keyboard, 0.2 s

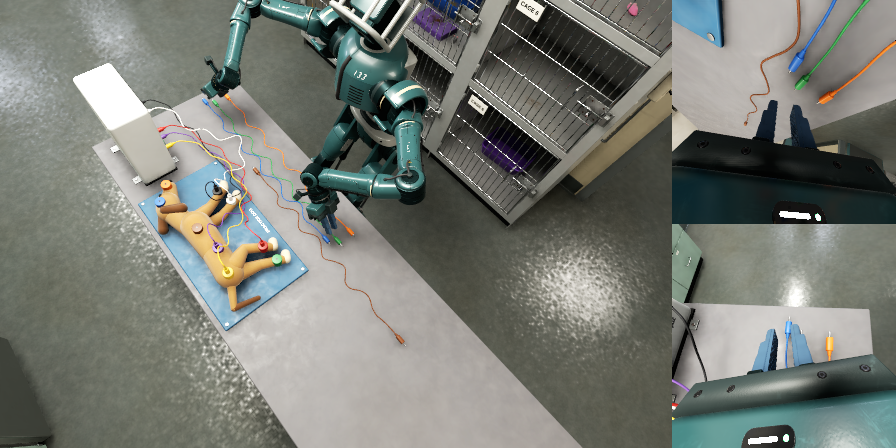R -431 1157 1179, -57 70 43, 57 -4 82, 20. L 64 1170 587, 33 84 -44, 59 18 78, 20. Base. Camera 1266, 6 89 46, 100 -7 0

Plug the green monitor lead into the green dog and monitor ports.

R> d6 f22 w13 k1 e8 L> d13 f14 k1 e6 l9
